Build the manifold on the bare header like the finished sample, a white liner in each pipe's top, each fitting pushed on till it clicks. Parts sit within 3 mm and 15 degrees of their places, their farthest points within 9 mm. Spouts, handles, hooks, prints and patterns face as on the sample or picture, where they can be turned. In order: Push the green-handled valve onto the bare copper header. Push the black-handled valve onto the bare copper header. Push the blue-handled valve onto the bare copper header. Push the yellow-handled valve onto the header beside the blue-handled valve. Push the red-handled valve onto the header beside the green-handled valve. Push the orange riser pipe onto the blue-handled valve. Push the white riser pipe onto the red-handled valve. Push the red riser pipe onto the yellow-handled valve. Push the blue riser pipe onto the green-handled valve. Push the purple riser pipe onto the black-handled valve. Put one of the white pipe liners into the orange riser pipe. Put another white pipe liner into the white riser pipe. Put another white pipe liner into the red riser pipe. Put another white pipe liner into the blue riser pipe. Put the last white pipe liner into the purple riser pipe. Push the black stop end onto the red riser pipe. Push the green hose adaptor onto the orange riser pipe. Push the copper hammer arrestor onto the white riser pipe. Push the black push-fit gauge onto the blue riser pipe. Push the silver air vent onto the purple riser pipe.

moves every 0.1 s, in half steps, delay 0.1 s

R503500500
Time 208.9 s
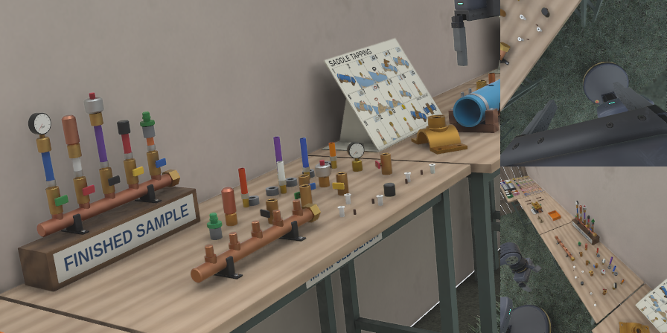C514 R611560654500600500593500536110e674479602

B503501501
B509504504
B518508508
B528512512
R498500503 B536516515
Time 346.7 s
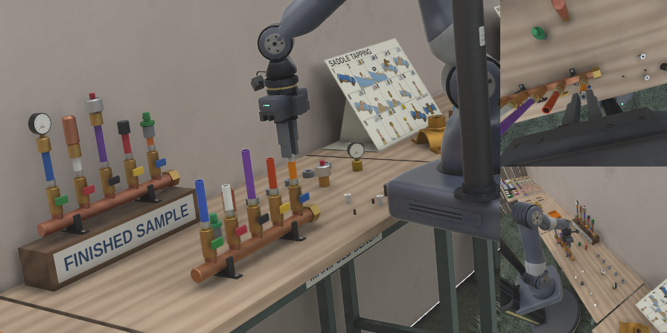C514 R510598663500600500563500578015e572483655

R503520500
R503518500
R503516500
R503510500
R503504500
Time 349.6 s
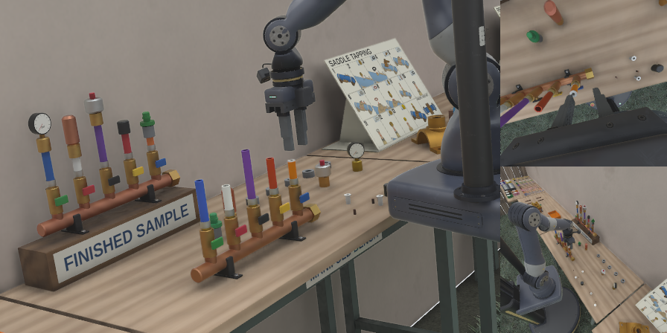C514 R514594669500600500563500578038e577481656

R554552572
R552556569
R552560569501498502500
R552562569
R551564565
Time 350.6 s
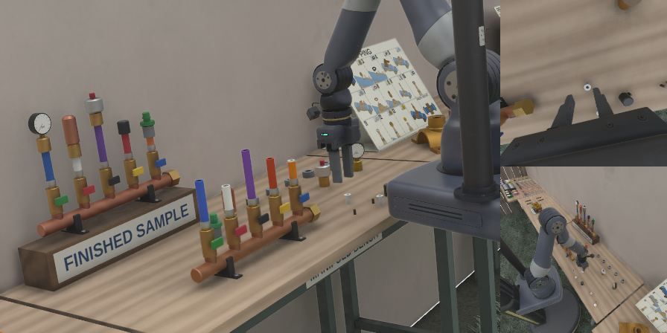C514 R539626703499600500562501578038e566490681

R504514502
hold
hold
hold
hold
R502510499
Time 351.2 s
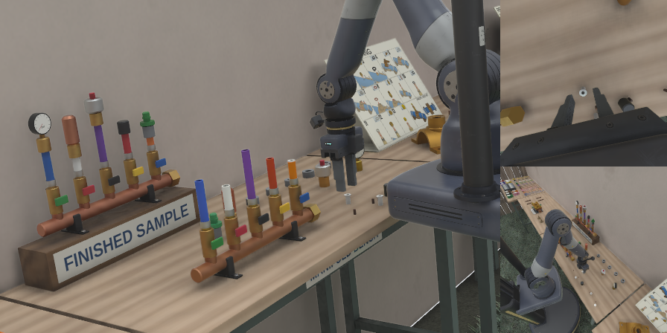C514 R540630704500600500562500579038e564493684

R500522497500502500500
R500522497
R502512499
R503506500
hold
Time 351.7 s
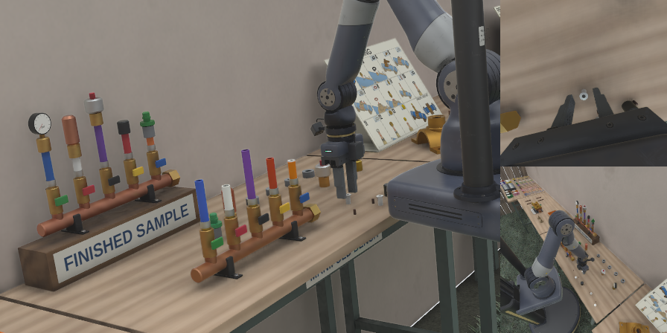C514 R540634703500600500563500578038e561495686

hold
hold
hold
R502498499500500500471
hold
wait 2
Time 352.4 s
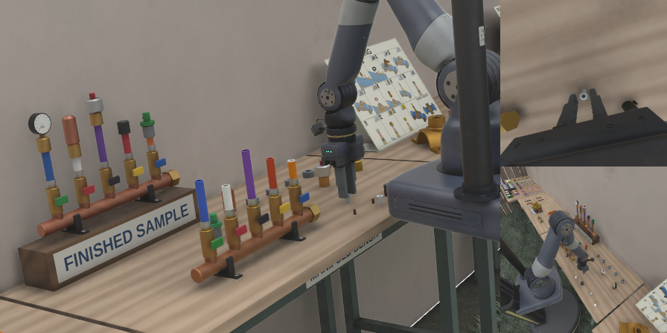C514 R540634703500600500563500578021e561496686

hold
hold
R500486500
R500462500
R496434495500500500504
R490410485
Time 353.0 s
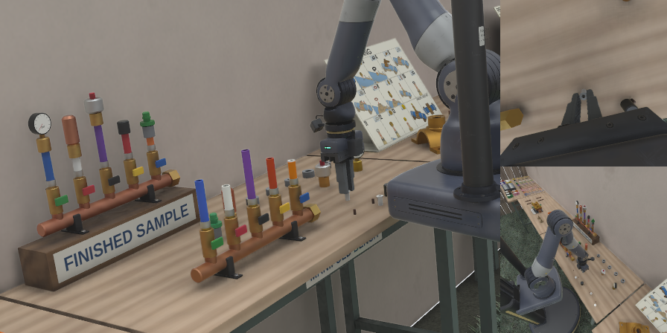C514 R540630703500600500563500578014e563493684

R481400474
R471400462
R461412449
R455422442
R448430434
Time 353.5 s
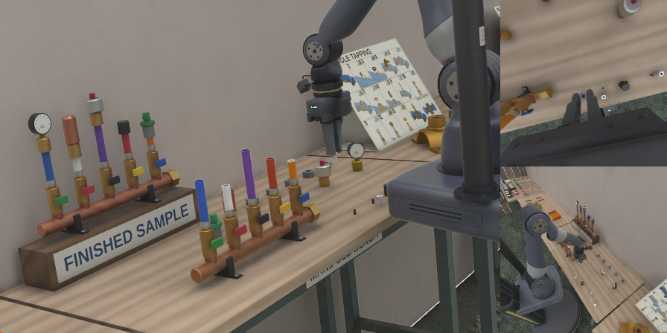C514 R534605695500600501563500578014e579482666

R446438428
R443446425
R440450420
R437456420
R438462419
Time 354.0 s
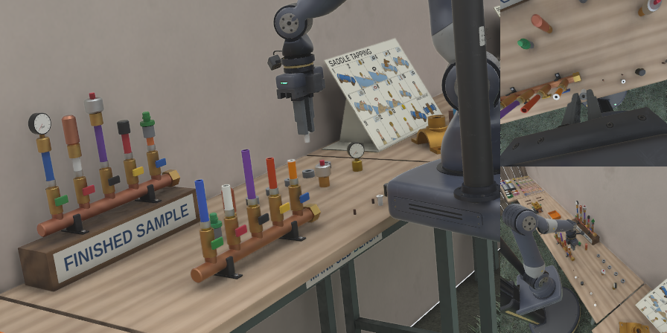C514 R518588675500600501563500578014e584480656

R436464416
R434466414500500500500
R436468416
R437472417
R436478416
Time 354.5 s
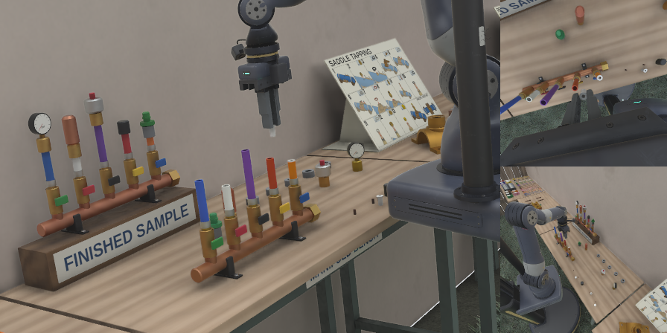C514 R500578652500600501563499578014e575482651

R433486413
R437500414
R440520417
R450542433
R466560455
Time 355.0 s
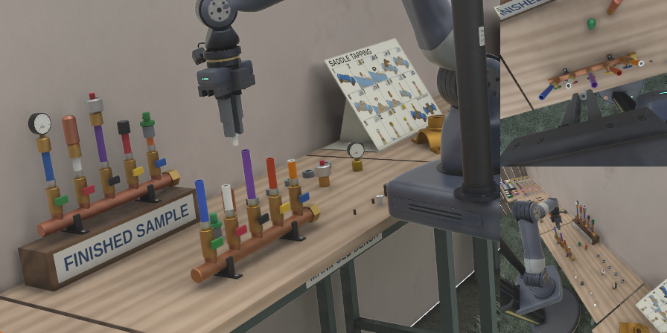C514 R482577628501600501563499578014e559489643

R481562474
R494546489
R502528499
R501512502
hold
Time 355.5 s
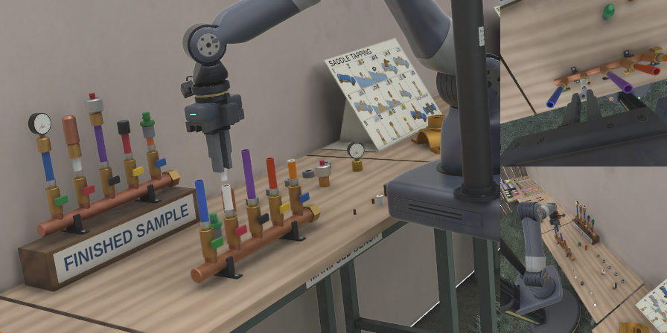C514 R477590621500600500563500578014e551495638

hold
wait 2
R504504502
R505510503
R503510503
R501510502
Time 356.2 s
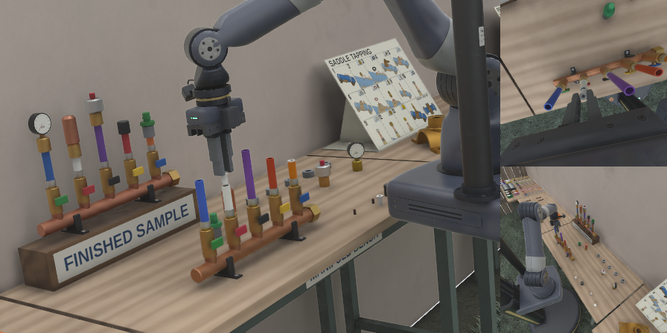C514 R477592621500600500563500578014e550495638

R501512502
R504514502
R504518502
R504520502
R504520502
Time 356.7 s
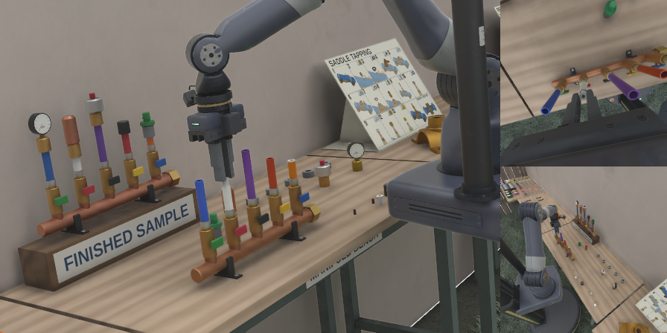C514 R477594622500600500563500578014e549496638

R504518502
R503518500
R501518502
R501518502
R503520503
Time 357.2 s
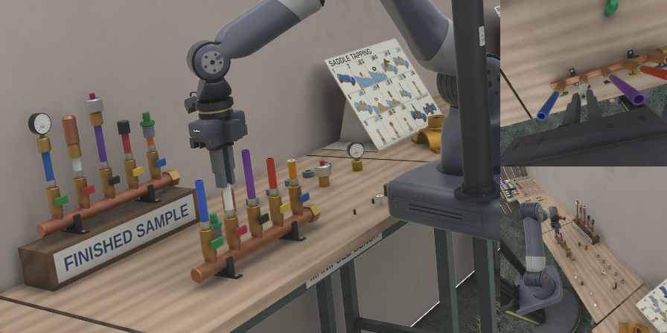C514 R477597622500600500563500578014e548497638

R503512503
R504504502
R503502500
hold
hold
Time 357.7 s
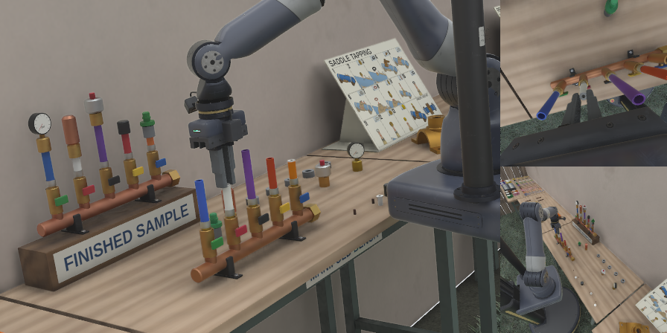C514 R477597622500600500563500578014e548497638

R501498502
hold
hold
hold
R503498500500500500524
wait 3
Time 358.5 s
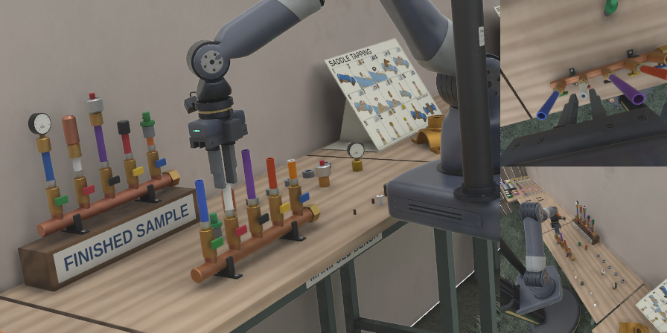C514 R477597622500600500563500578028e548497638

hold
R501500502
R501492502
R503470503
R509444508
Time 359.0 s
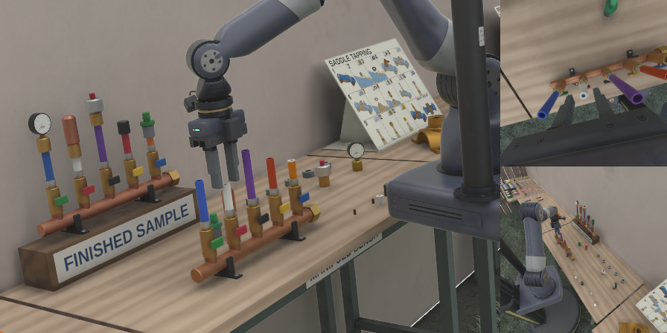C514 R477596622500600500563500578038e548497638

R521422519
R538418534
R559442553
R573468567
R580494572
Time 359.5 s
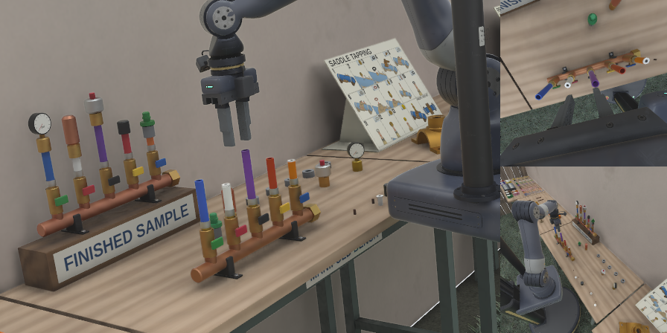C514 R487579631500600500563500578038e561488643

R581512573
R577526571
R578534570
R576540567
R577542569
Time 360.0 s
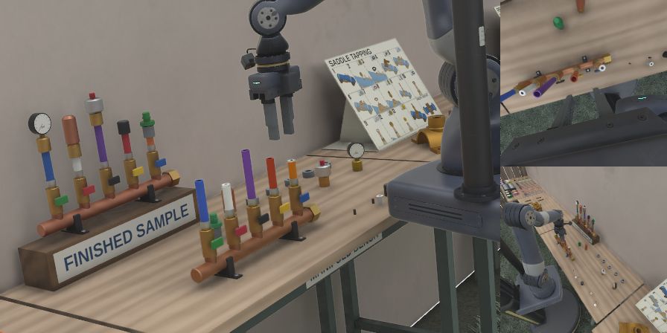C514 R509585650500600500563500578038e578481650

R574542568
R574544568500498500500
R576546567
R573544567
R574546568
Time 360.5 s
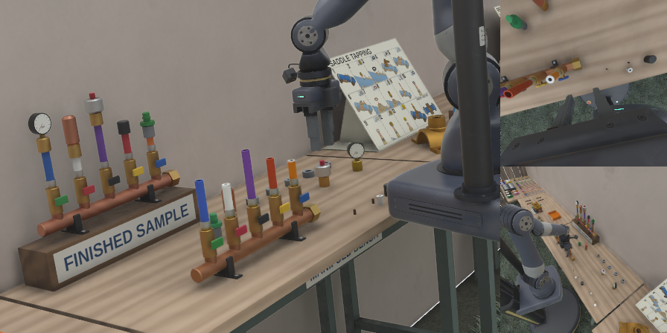C514 R529597668500600499562501578038e586479654

R574548568
R573550567
R569556562
R564564559
R556570552
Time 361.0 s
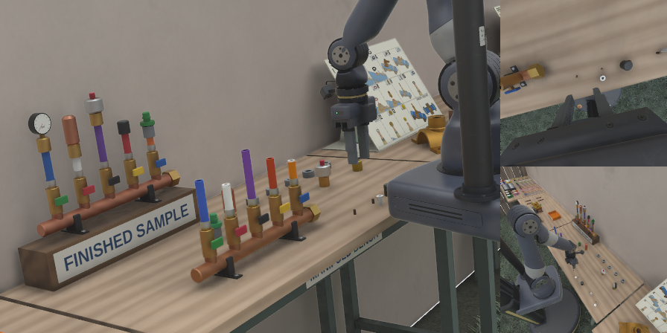C514 R549612686500600499562501578038e585480662

R544572541
R531568529
R514550514
R507532505
hold
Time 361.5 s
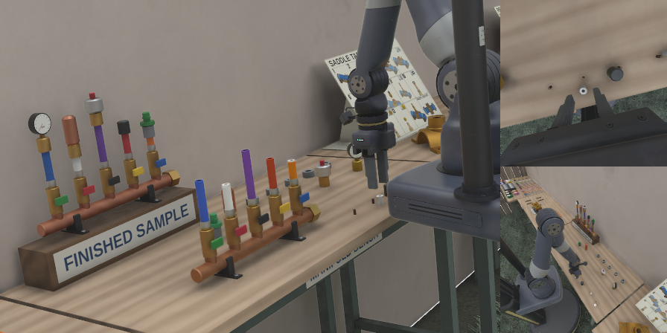C514 R557629694500600500562500579038e572488679

R501502502
hold
hold
hold
R500512497
R501524494500502500500
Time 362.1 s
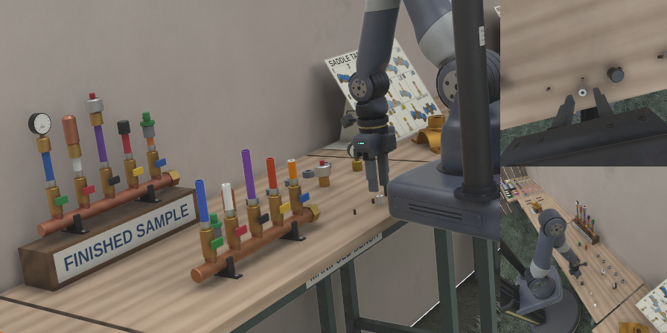C514 R557630694500600500562500578038e570489681

R500522497
R502514499
hold
hold
hold
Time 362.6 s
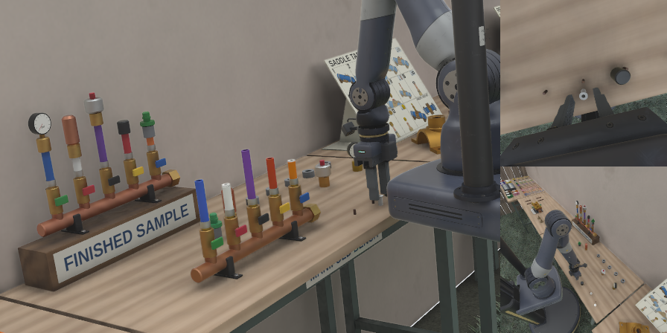C514 R557634693500600500563500578038e566492685

hold
hold
R500500500501500502471
hold
R503500500500500500500
R503500500
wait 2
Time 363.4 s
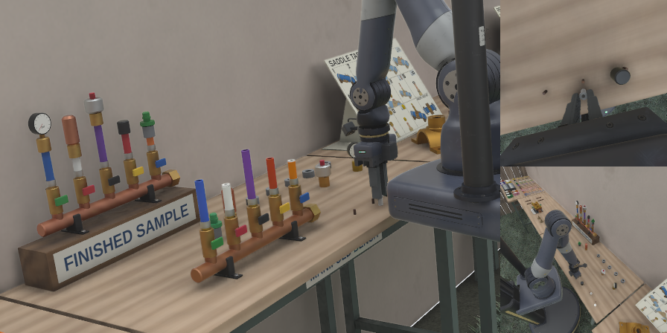C514 R557634693500600500563500578015e566492685

R500488500
R499466498
R494440492
R480418482
R464412472
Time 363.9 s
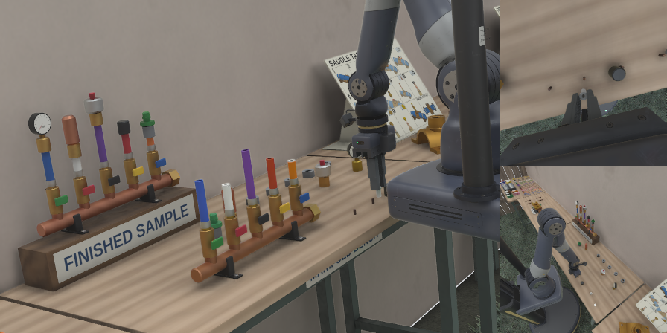C514 R556624692500600501563500578014e577484673

R451418463
R442426455
R437436451
R431440448
R429444445
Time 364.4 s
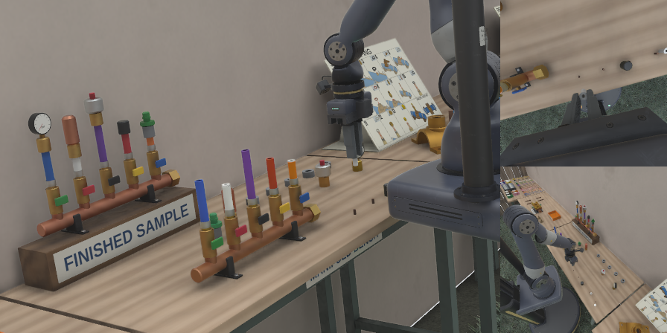C514 R543605682500600501563499578014e587479659

R427450443
R426452442
R426456442
R423458441
R425460443
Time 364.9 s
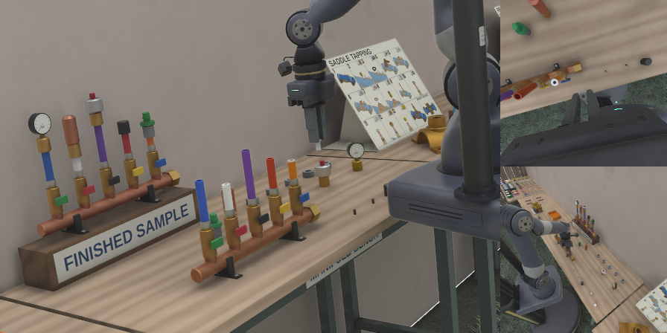C514 R523591666500600501563499578014e586479654

R423460441
R429472445
R439490451
R455506464
R478520482
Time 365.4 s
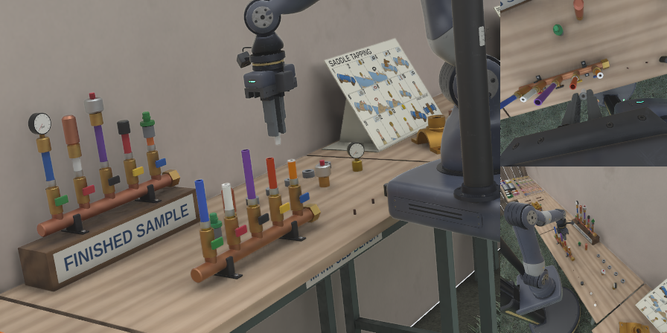C514 R503583651500600501563499578014e575482651

R495520497
R501510502
R501502502
hold
hold
hold
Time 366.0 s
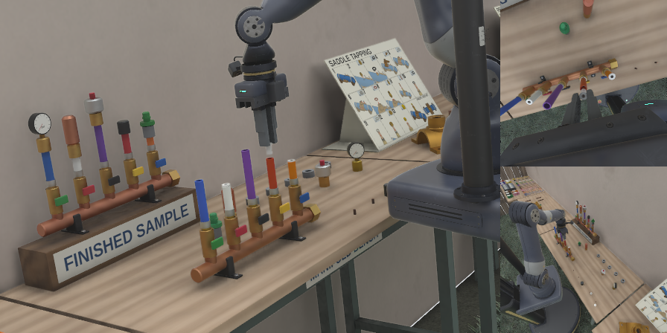C514 R499586649500600500563500578014e571483650

R501506502
R500512503
R503512503
R503510503
R501512502
R503514500
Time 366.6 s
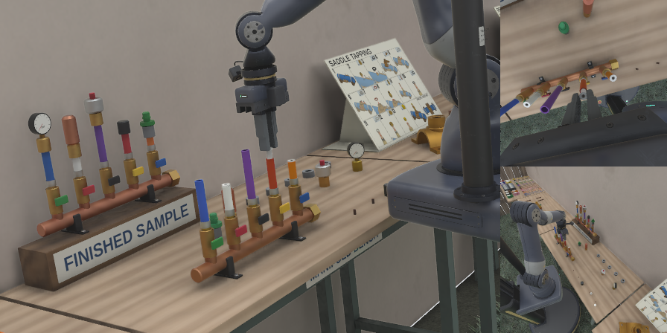C514 R499589649500600500563500578014e569484650

R503518500
R503520500
R503520500
R503516500
R503516500
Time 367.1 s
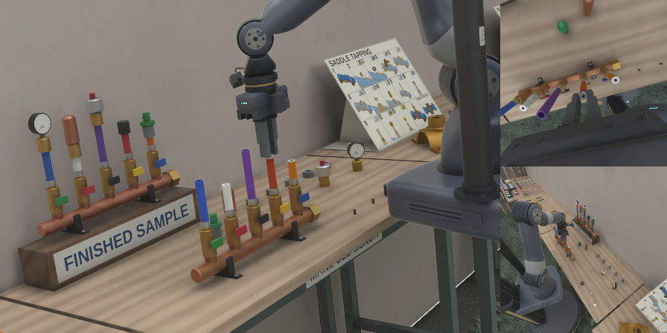C514 R499593649500600500563500578014e567485650

R503516500
R503516500
R503518500
R503510500
R503504500
R503502500
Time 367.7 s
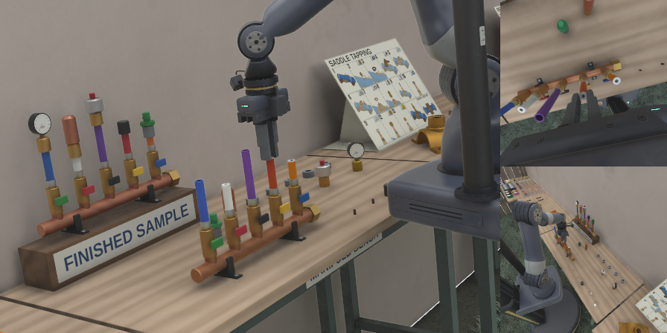C514 R499594649499600501563500578014e567485650

hold
hold
R503502500500498500524
hold
R503502500500500500500
R501498502
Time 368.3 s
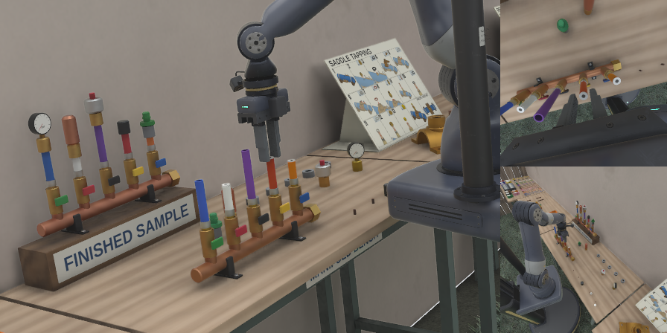C514 R499594649500600500562500578030e567485650

hold
hold
R505488503
R508468506
R521462522
R541470544
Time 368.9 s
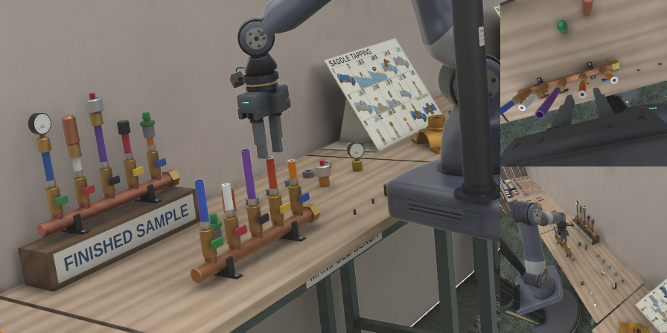C514 R500591649500600500562500578038e569484650

R561488561
R568508571
R571522574
R571528574
R570532572
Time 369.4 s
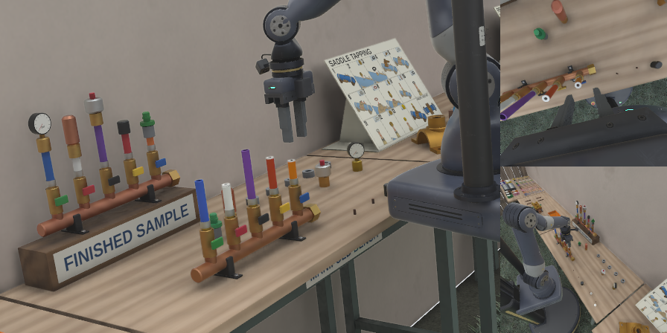C514 R515590666499600500562500578038e582480655

R571534574
R568534573
R568532573
R567532572
R570534572
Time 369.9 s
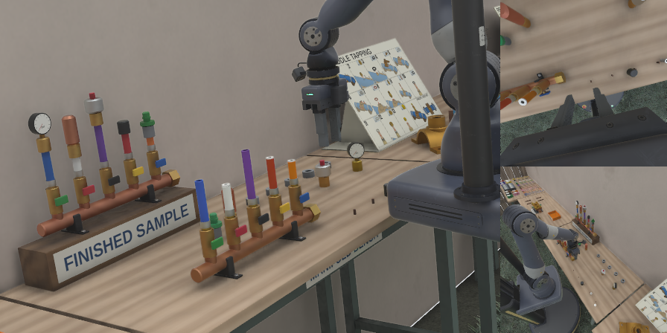C514 R534599685499600500562500578038e586480659

R571536574
R568534573
R568534573
R569536575
R568534573
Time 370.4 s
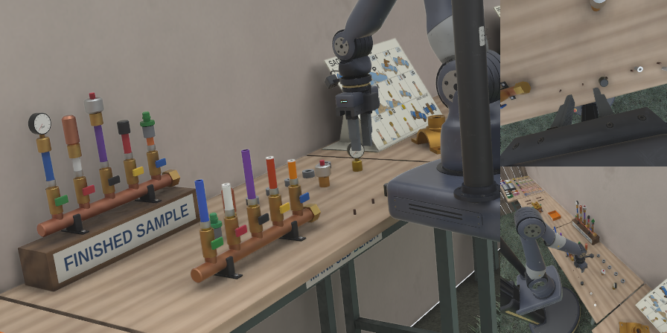C514 R553609705499600500562500578038e586481669

R568534573
R568536573
R568540573
R560544567
R550550555
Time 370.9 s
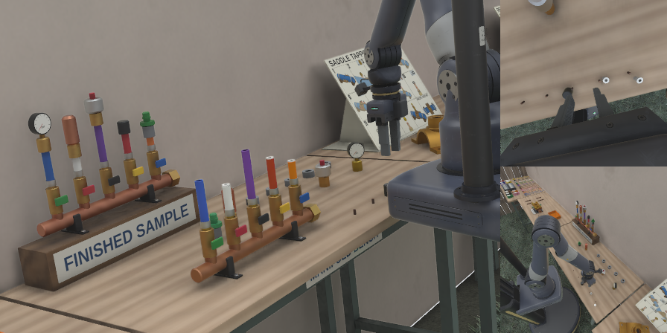C514 R572619724499600500562500578038e587486687

R535548539
R518538522
R506524508
hold
hold
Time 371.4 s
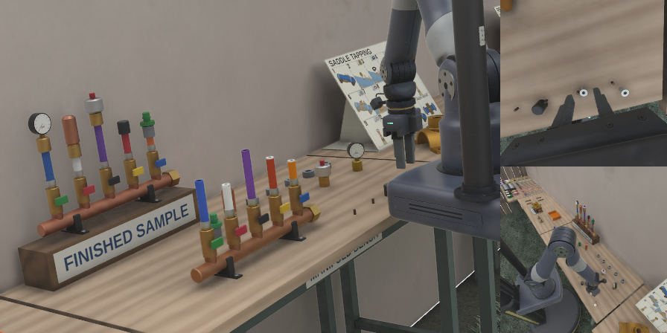C514 R580629733500600500562500578038e589494701

hold
R502500499
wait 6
R499500498
hold
hold
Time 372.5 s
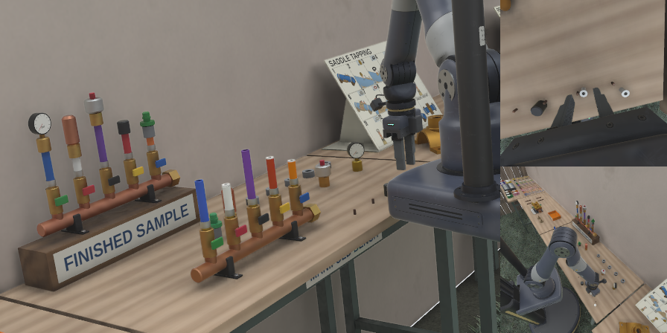C514 R580630733500600501562499578038e588494701

hold
R503510497
R505520496
R505520496
R503514497
hold
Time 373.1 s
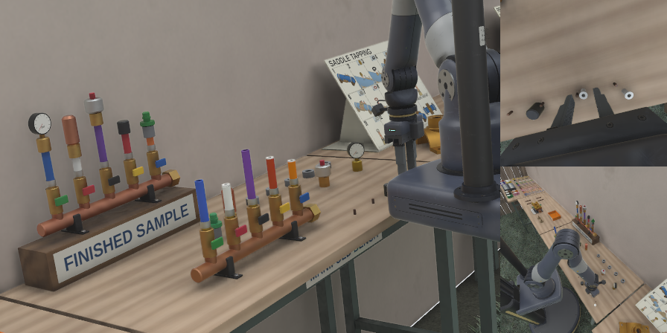C514 R581633733500600501562499578038e588496704

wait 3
R500500500
hold
hold
R502498499498500501471
hold
R500500500500500500500
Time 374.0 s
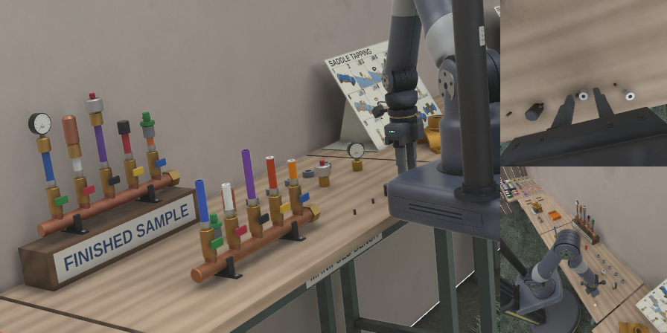C514 R581634733500600500562500578034e588496705

R500500500
hold
hold
R502496499
R497476497500500500495
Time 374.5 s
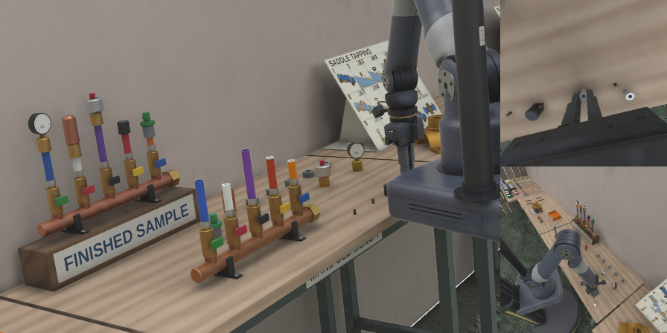C514 R581634733500600500562500578014e588496705

R494454492
R477438472
R457432450
R441440435
R436450428
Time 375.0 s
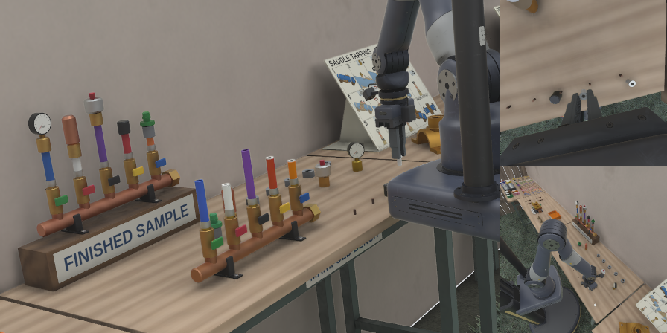C514 R574620725500600501562499578014e588488691

R435458427
R432458424
R433460425
R433460425
R432460424
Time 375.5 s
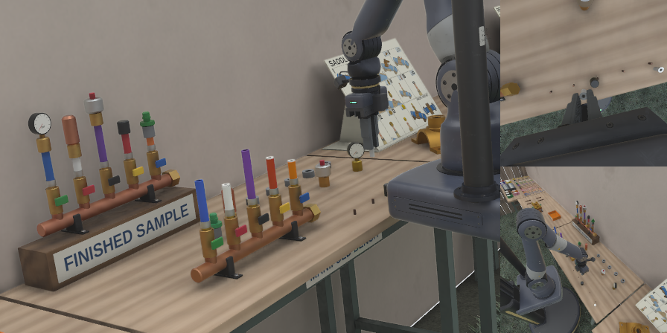C514 R555608705500600501562499578014e587481670

R433462425
R433462425
R432460427
R432460427
R431460425
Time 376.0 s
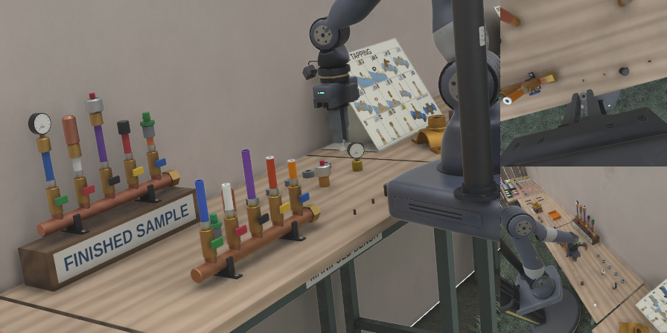C514 R537597684500600501562499578014e589479658

R432460424
R431460425
R431460425
R431460425
R431460425
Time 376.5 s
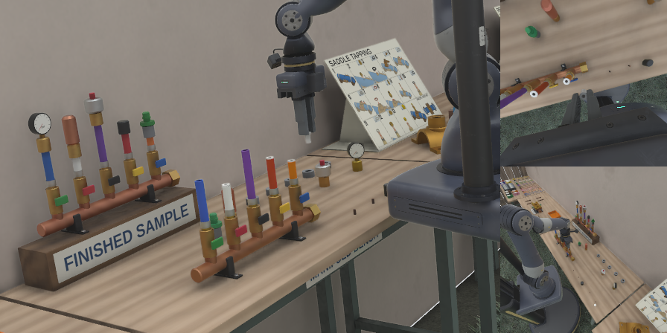C514 R518586664500600501562500578014e587479654

R431462425
R433462425
R435462427
R432460424
R435462427
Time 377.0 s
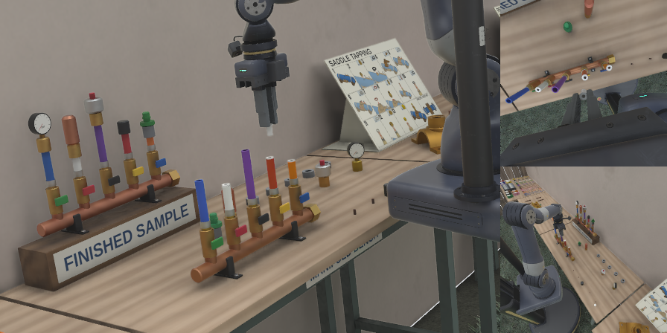C514 R499575643500600500562500578014e577481650

R435466427
R432470424
R432478424
R431486422
R432506424
